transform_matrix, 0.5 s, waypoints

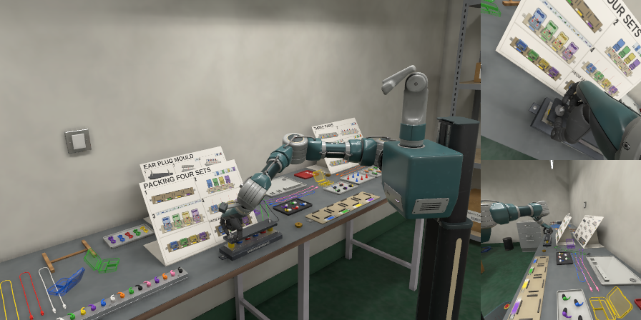R 653 -21 64, 1 0 -100, 59 -81 1, 20, tips 16 23 107, 17 71 108, 6 44 72, -10 41 61, -21 39 55. Base. Camera 612 1103 668, 0 -96 -27, -100 2 -5
matrix: 0.806 0.591 0.011 0.653 0.591 -0.806 -0.003 -0.021 0.007 0.009 -1.000 0.064; gripper: 0.020; thumb: 0.016 0.023 0.107; index: 0.017 0.071 0.108; middle: 0.006 0.044 0.072; ring: -0.010 0.041 0.061; little: -0.021 0.039 0.055
base: 0.000 0.000 0.000

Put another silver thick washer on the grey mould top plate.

matrix: 0.809 0.588 0.010 0.652 0.588 -0.809 -0.003 -0.022 0.006 0.008 -1.000 0.080; middle: 0.006 0.044 0.073; ring: -0.010 0.041 0.065; little: -0.021 0.039 0.060
